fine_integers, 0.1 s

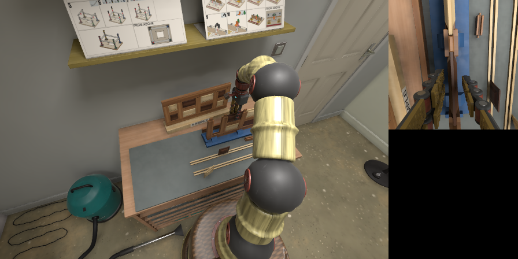R 595 -317 210, -3 -1 -100, -100 4 3, 29. Camera 48 160 947, 57 -22 -79, -36 -93 0
59460,-31697,20975,21561,-22510,-182,2928

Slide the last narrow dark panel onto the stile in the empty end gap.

59456,-31654,22660,21562,-22511,-178,2929
